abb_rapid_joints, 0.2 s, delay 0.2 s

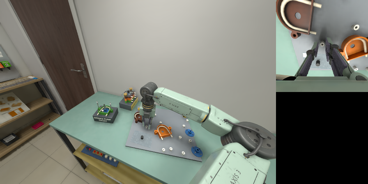R joints 42 98 -78 118 -77 97 68, 621 129 842, 0 0 -100, 18 -98 0, 21. Torso joints 561. Base. Camera 240 34 1313, 79 32 -52, 37 -93 0
MoveAbsJ [42.1,98.4,-77.8,118.5,-77.0,96.5,67.8], vmax, fine, tool0;
g_MoveTo 20.8;
Set_torso [560.5];
Set_base [0.0,0.0,0.0];

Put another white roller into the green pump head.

MoveAbsJ [42.1,97.9,-78.7,118.7,-77.8,96.0,67.8], vmax, fine, tool0;
g_MoveTo 8.8;
Set_base [0.1,0.0,0.0];
